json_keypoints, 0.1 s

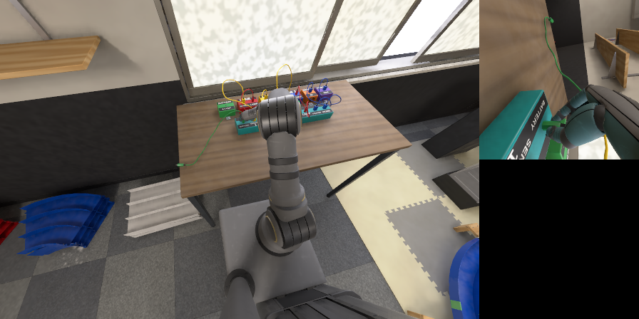R 570 -1 63, 55 12 -83, 2 99 16, 0, tips 12 31 104, 13 49 105, 6 38 53. Base. Camera 6 144 625, 52 -11 -85, -21 -98 0
{"arm": {"points": [503.9, -15.5, 162.6, 569.7, -11.1, 61.8, 570.2, 8.8, 65.0], "thumb": [11.7, 30.9, 103.7], "index": [13.2, 49.3, 105.2], "middle": [5.6, 38.0, 53.2]}, "base": [0.0, 0.0, 0.000]}

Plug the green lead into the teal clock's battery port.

{"arm": {"points": [504.2, -19.4, 151.2, 569.9, -12.5, 50.5, 570.8, 7.1, 54.4], "thumb": [18.8, 60.2, 88.4], "index": [20.2, 18.1, 87.2], "middle": [5.5, 38.1, 53.1]}, "base": [0.0, 0.1, 0.000]}
